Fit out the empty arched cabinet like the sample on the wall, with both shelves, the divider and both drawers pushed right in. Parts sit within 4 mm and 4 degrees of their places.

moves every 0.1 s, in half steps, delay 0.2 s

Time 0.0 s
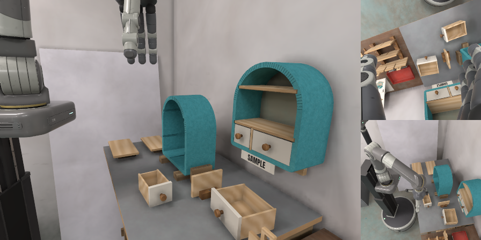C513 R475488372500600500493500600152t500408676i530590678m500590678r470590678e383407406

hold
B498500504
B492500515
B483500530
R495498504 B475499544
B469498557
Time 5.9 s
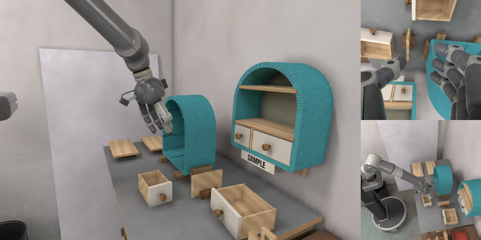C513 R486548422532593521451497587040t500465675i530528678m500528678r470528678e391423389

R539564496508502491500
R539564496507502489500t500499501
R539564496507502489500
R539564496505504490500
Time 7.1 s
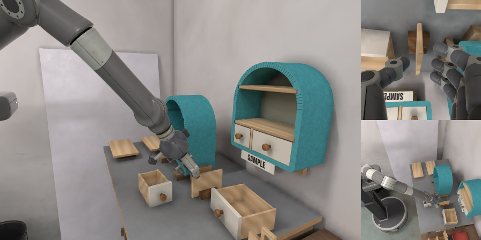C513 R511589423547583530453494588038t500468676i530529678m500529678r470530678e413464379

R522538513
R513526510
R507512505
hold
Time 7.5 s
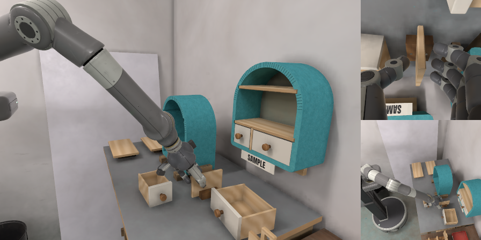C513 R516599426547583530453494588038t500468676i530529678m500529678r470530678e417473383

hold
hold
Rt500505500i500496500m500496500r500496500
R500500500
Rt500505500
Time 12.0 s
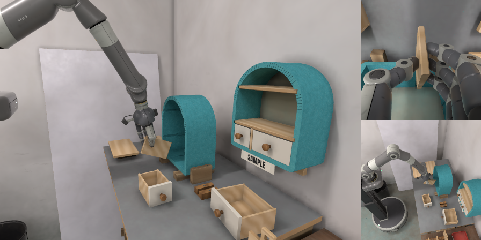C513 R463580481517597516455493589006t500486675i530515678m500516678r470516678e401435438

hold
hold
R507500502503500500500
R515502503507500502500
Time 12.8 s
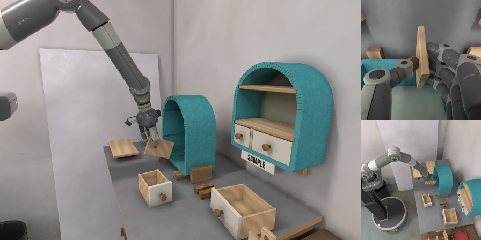C513 R467581482516597520455489589006t500486675i530515678m500516678r470516678e404437434

R526508512506500492500
R531512515508500485500
R534518518510500478500
R535522520512500474500
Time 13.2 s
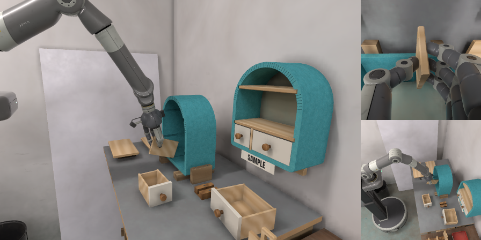C513 R475583485524594525454488588006t500486675i530515677m500516678r470516678e406441434

R537524519512500474500
R538522517513500476500
R537518519512500480500
R534512518508500485500
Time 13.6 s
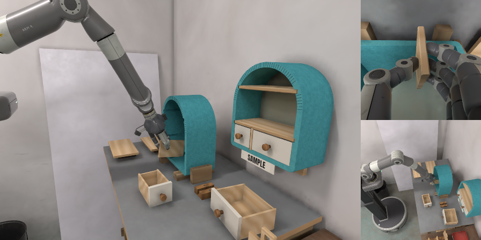C513 R482588489538587532453489587006t500486675i530515677m500516678r470516678e410447434

R533508517505500490500
R529506515502500493500
R526502512502500496500
R522502510502500496500
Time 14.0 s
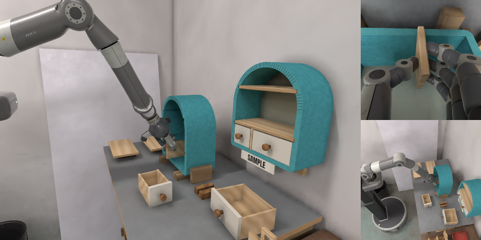C513 R490590493545582535452489587006t500486675i530515677m500516678r470516678e412452435

hold
hold
R500498500
hold
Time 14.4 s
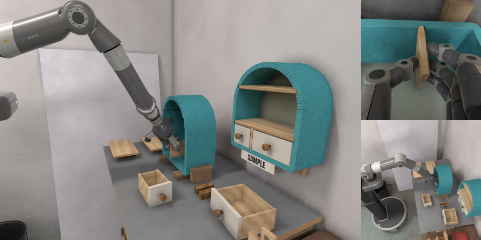C513 R492590494546581535452490587006t500486675i530515677m500516678r470516678e413454436

Rt500517493i500489496m500490497r500490496
R501502502t500506498i500496499m500497499r500496499
R501504502t500499500i500501500m500501500r500501500
Rt500498500i500502500m500502500r500502500
Rt500497500i500503500m500503500r500503500
Rt500496500i500504500m500504500r500504500
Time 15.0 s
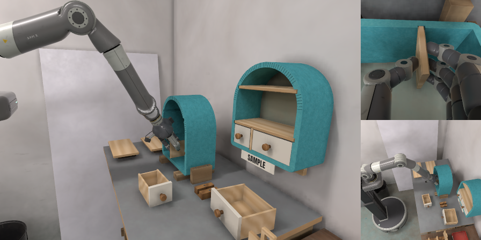C513 R492590494546581535452490587009t500485676i530516678m500517678r470517678e413454436

Rt500485500i500512500m500512500r500511500
R500500500t500478500i500519500m500519500r500519500
R499498498t500473500i500521501m500525500r500524500
R492492494t500472500i500525501m500525501r500527500
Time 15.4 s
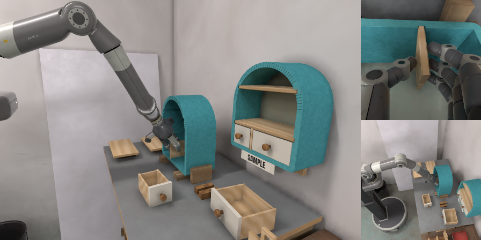C513 R493591494546581535452490587025t500476676i530524678m500525678r470525678e413455436

R481484487t500471500i500529500m500528500r500527500
R465472474t500471499i500530499m500528499r500528499
R453460466t500473500i500525499m500527499r500523499
R445456463t500470499i500526499m500527499r500525499
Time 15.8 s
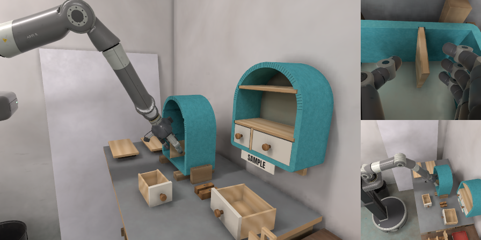C513 R490588492546581535452490587089t500444676i530556679m500557679r470557679e411449434

R439458465500502503500t500475500i500522500m500515501r500521500
R425464482500508506500t500485500m500507501
R410470503501514510500i500505500m500505500r500506500e451442529
R402486530502520512500t500498499r500501500e447456561
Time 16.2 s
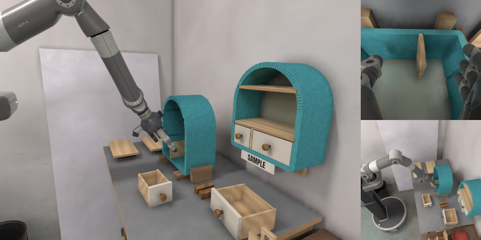C513 R477579485546582535453489588152t500411677i530588678m500586679r470588678e403436432

R401502550502526514500e440470590
R400510561500528516500
R401510563500528516500
R404508560502526514500
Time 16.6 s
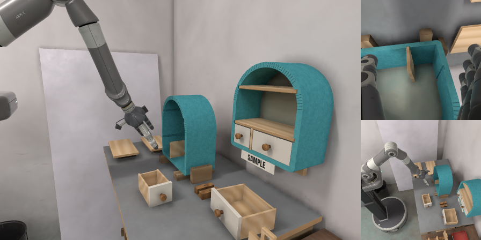C513 R456577492544585529469484594152t500408676i530590678m500591678r470590678e391428448

R409508556502526514500
R413508552500526513500e424498577
R419508553500522513500e422500572
R419508550502520512500
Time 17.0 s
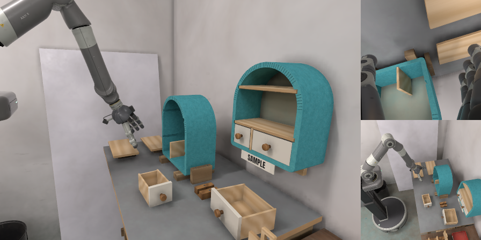C513 R435579505539589523491480597152t500408676i530590678m500591678r470590678e375426466

R422508548502522512500
R425506545502522512500
R428506548501520510500
R427508546501520510500
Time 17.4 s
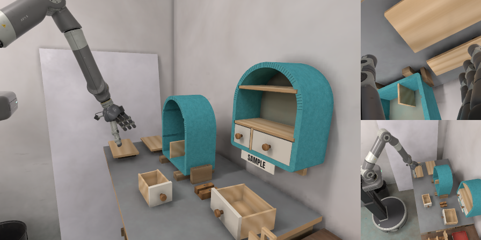C513 R418580516534592518509478597152t500408676i530590678m500591678r470590678e356428480

R424508546502520512500e401526544
R439506536501516510500e424520528
R461504522500510506500
R482502513500506503500
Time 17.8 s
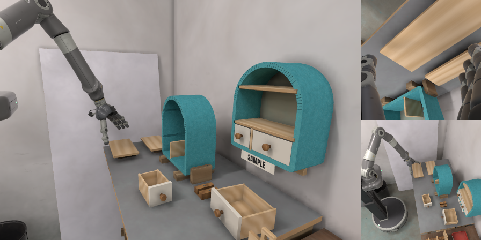C513 R401582526529595514526478594152t500408676i530590678m500591678r470590678e336433490

hold
hold
hold
R504498502500506503500
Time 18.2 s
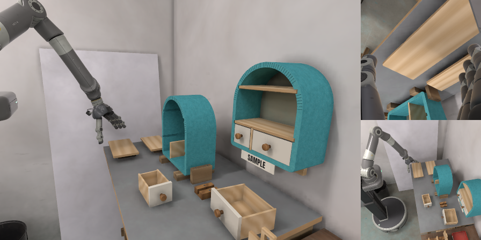C513 R398582528528595513530479593152t500408676i530590678m500591678r470590678e332434491

R508498506501514507500
R516498513499526511500
R526498518499540517500
R535498526498556523500
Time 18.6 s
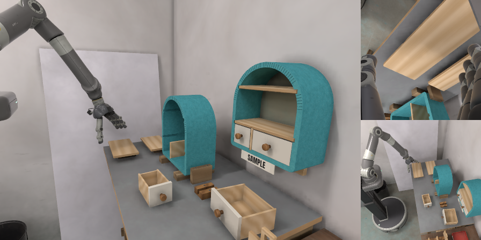C513 R400582529524597510541480589152t500408676i530590678m500591678r470590678e330437493

R541500530498566528500
R543516529498566528500
R539534525499560524500
R523556515501538517500e548568522
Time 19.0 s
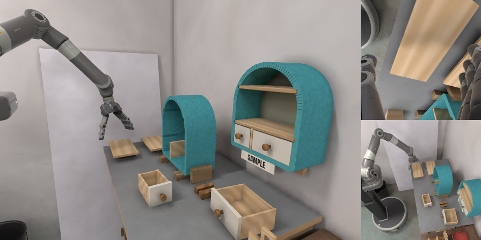C513 R406582535510599501576491565152t500407676i530590678m500591678r470590678e334451501

R511568507502518509500
R501556502
R500536500
R500516500
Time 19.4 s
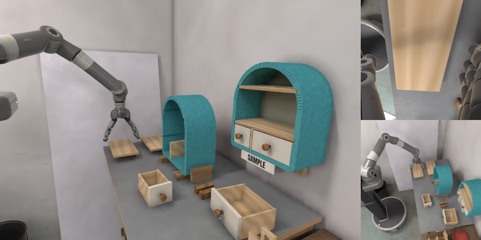C513 R411595537499600499590501543152t500407676i530590678m500591678r470590678e342464505

hold
hold
R499508498t500505500i500496500m500496500r500496500
R500518500t500504502i500498501m500498501r500498501
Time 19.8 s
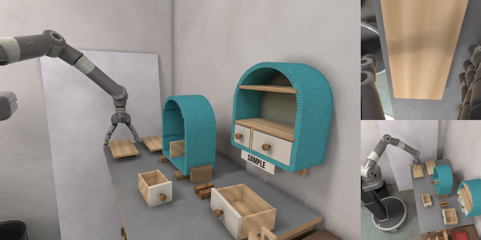C513 R411598538500600500590500544152t500407676i530590678m500591678r470590678e343465505

R502526499t500512504i500494502m500494502r500494502
R500530500t500502501i500499500m500499500r500499500
R500528500t500511503i500495501m500494501r500494501
R500522500t500519504i500491502m500490502r500490502
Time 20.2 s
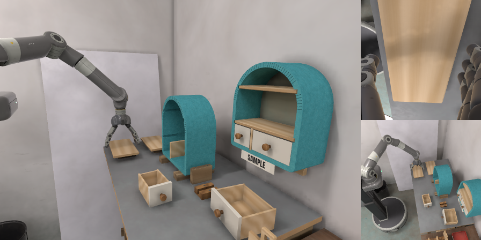C513 R411603538500600500590500544147t500415678i530585680m500586680r470585680e344469506

R500510500502502499500t500496498i500501499m500501499r500501499
Rt500498499i500501499m500502499r500501499
R502502499t500499500i500501500m500501500r500501500
Rt500494498i500502499m500503499r500503499
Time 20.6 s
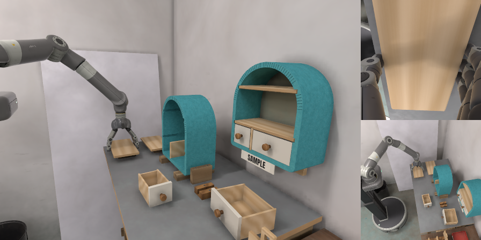C513 R410606538500600500590500543140t500419679i530583680m500582680r470582680e344470506

R500500500t500494497m500502499
hold
Rt500502498i500498499m500497499r500497499
Rt500504499i500497499
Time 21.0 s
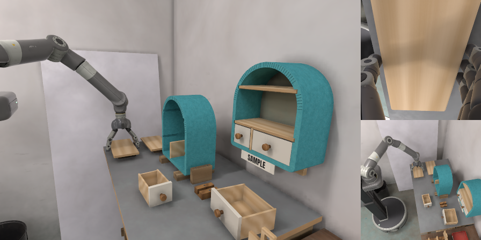C513 R411606538500600500590500543148t500414677i530585679m500585679r470585679e345471506

Rt500505500i500496500m500496500r500496500
Rt500503500i500496500m500496500r500495500
Rt500503500i500495500m500495500r500495500
Rm500501500r500495500
Rt500499500i500501500m500501500r500501500
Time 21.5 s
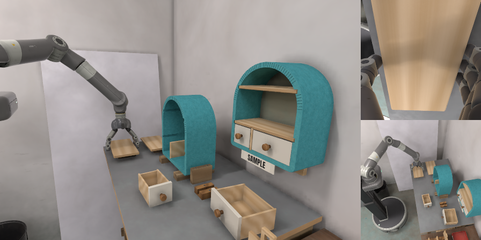C513 R411606538500600500590500543138t500419676i530580678m500580678r470579678e345471506

Rt500509503i500496501m500495501r500496501
Rt500521504i500490502m500488502r500489502
Rt500530504i500485503m500484503r500484503
R500492500i500485503
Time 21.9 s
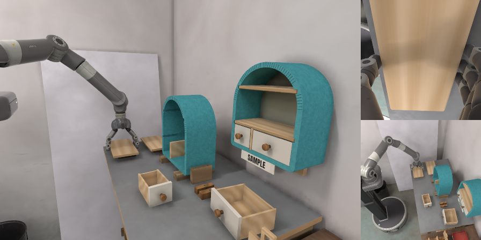C513 R411606538500600500590500543134t500420677i530578678m500578678r470578678e345471506

R500480500t500529502i500484502m500484502r500483502
R500462500t500529503
R500442500
R502426496499506498500t500529503e478458493
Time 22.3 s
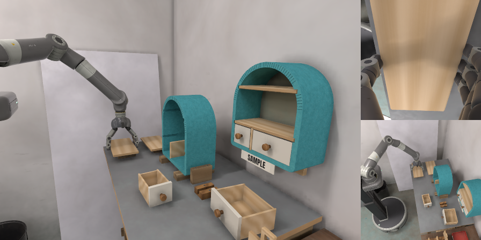C513 R410602538500600501590500543133t500420677i530577678m500577679r470577678e344467505

R505420490499516498500e474458491
R509434482500532500500e482466491
R512458471498548501500e489484496
R517476465498560501500e490496501
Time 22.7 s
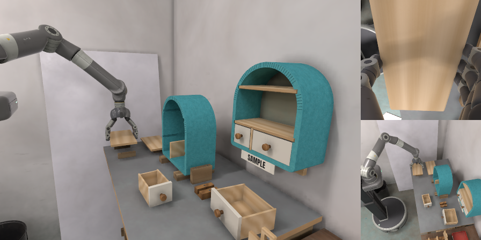C513 R411587536501600501595499531133t500420677i530577678m500576679r470576678e339458503

R517480465500562500500e491502502
R517480462500562500500e491502502
R519482460500562500500e494504502
R523486459500562500500e495510504
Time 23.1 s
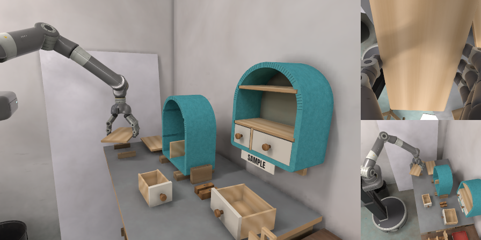C513 R415582528500600500599500484133t500420677i530577678m500576679r470576678e337458503

R523488457500562500500e498512504
R523490457500562500500e503510503
R526494454500562500500
R530498451500560500500
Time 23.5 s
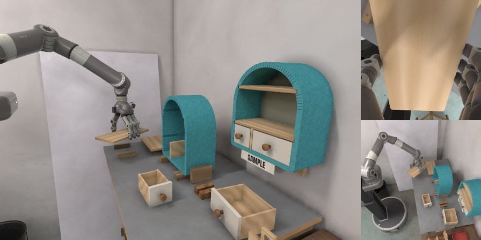C513 R420579518500600500580500440133t500420677i530577678m500576679r470576678e336460504

R531498450499560498500
R531496453499562498500
R530498451500562500500e514528507
R531498450500560500500e515526506
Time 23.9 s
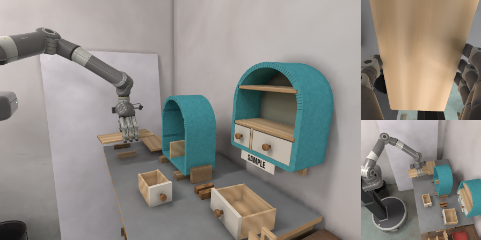C513 R427579508501600499543499410133t500420677i530577678m500576679r470576678e339463505

R534498450499560498500
R538498452500562500500
R543498448500562500500
R547500447500560500500
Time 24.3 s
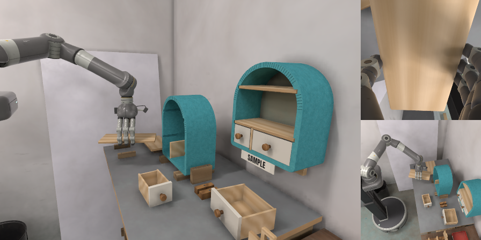C513 R434579497500600499496499400133t500420677i530577678m500576679r470576678e344469506

R551500446500560497500
R554500443500562497500e547536494
R557500444500562500500e555540490
R560500447500562500500
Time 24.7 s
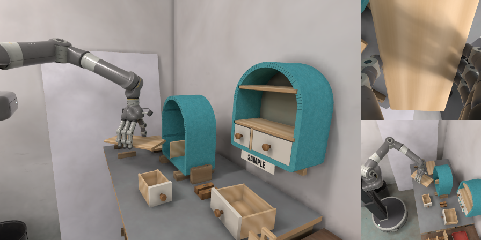C513 R445579485501600499450499413133t500420677i530577678m500576679r470576678e354476505

R564500448500562497500
R568502463500552497500
R572502486500538500500
R565502503500524500500
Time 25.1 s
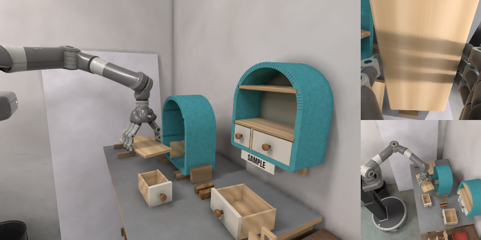C513 R459580474500600499417500444133t500420677i530577678m500576679r470576678e368483501

R546502508502512499500
R524498506500504497500
R507498502
hold
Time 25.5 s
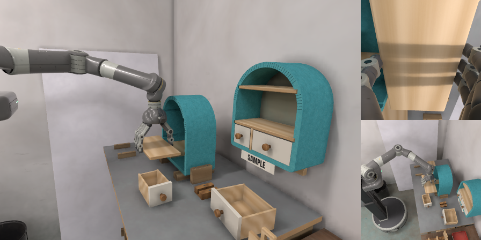C513 R470581475500600499411499455133t500420677i530577678m500576679r470576678e376487496

R500498500502500499500
hold
R500498497
R502500496502502499500
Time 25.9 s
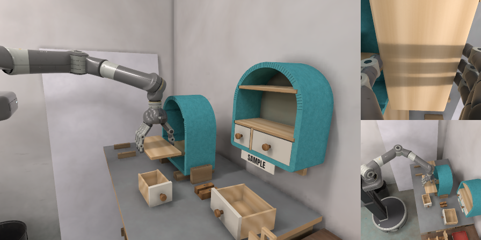C513 R470581475500600499410500456133t500420677i530577678m500576679r470576678e376487496

R506500498503504500500
R513498502
R516498507
R516498510
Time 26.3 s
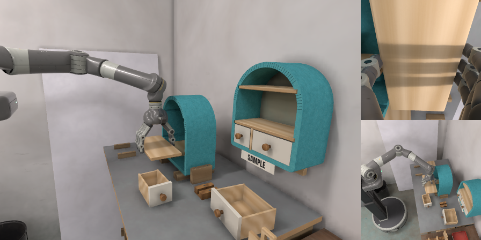C513 R472581475500600500410500457133t500420677i530577678m500576679r470576678e378487495

R516498510
R516498507
R518498509
R518498509
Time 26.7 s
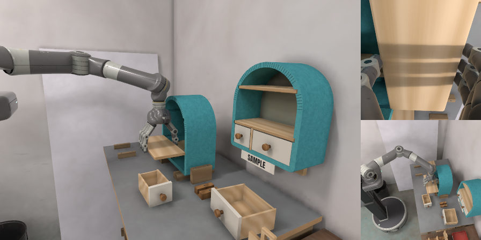C513 R476581477500600500410500457133t500420677i530577678m500576679r470576678e381488494

R516498507e510512497
R515498506
R510498505
hold
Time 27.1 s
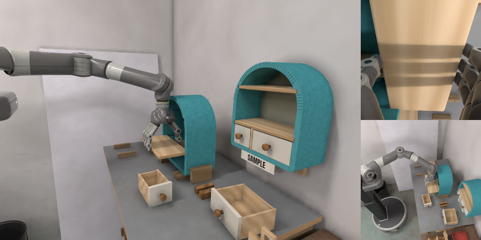C513 R479581479500600500410500457133t500420677i530577678m500576678r470576678e383491492

hold
hold
Rt500521502i500488502m500488502r500488502
Rt500508502i500503500m500503500r500503500
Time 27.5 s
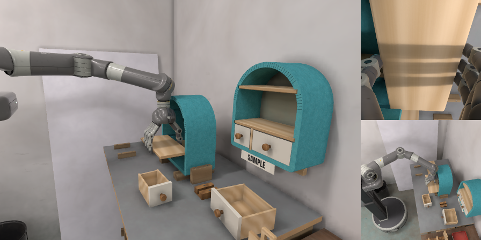C513 R479581479500600500410500457133t500420677i530577678m500576679r470576678e384491492

Rt500486495i500519495m500519495r500524493
Rt500467485i500534487m500534487r500534487
Rt500463482i500530487m500530487r500529487
R500502500t500473485i500522488m500522488r500522488
Ri500513491m500513491r500512492
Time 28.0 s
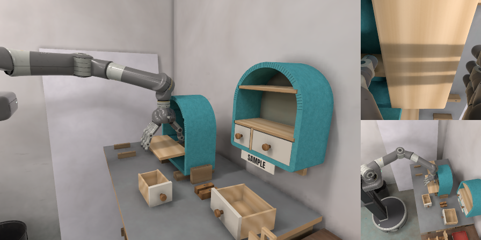C513 R479581479500600500410500457152t500396667i530606669m500606669r470607668e384490492

Rt500494495
Rt500496496
Rt500497497
R499498498502500496500t500509508i500491505m500491505r500491505
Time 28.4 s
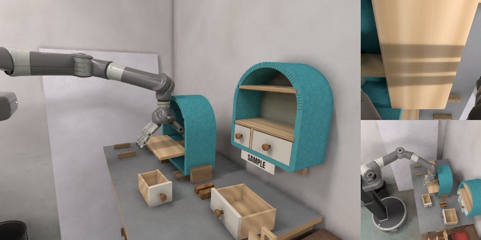C513 R479581479500600500410500457152t500383658i530618660m500618660r470618660e384491492

R499492498505500490500t500510509i500487508m500487508r500487508
R497484500510500481500t500512510i500487508m500488508r500488508
R496476498515500469500t500513510i500489508m500489508r500489508
R498468501520498459500t500512508i500489508m500488508r500488508
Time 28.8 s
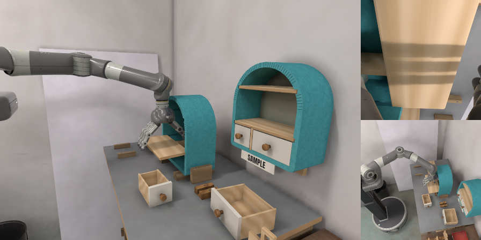C513 R479579479508600504410509457152t500390665i530607667m500608667r470607667e379488494

R505464503522500452500t500513508i500489507m500488508r500488508e430486535
R516464507524502451500t500507504i500489506m500489506r500490506e436502530
R525466511522500452500i500495503m500495503r500495503e447514524
R531470515521500456500t500503502i500502499m500501499r500500499
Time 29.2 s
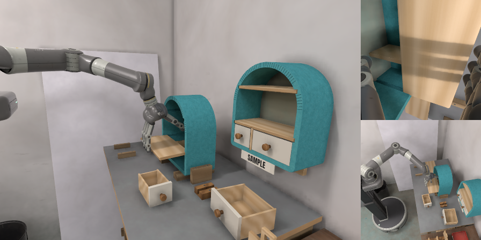C513 R481572480540589520419545462152t500403673i530595675m500596675r470596675e365485502

R545472522519500460500r500496502
R556482526516500466500t500501501i500495502m500494503
R547492521512500474500t500503501i500495502m500495502r500495502
R538492520510500481500i500496502r500495502
